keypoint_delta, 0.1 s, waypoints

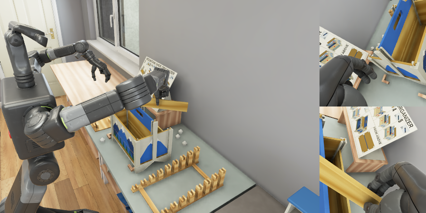R 12 563 1052, -1 100 1, 12 -1 99, 4, tips 15 38 124, 24 56 125, 6 56 125, -9 40 59, -20 38 54. L -349 547 1298, 0 100 0, -99 0 14, 60, tips 15 -9 124, 24 -84 125, 6 -84 125, -10 -40 66, -21 -39 60. Base. Camera 1719, 2 49 87, 100 -4 0

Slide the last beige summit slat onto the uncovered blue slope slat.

R496502524500500506506500496t502518493i498490496m500490495r500500500l500500500 L500500500505499499497499500t500499500i500500500m500500500r500500500l500501499 B500500500
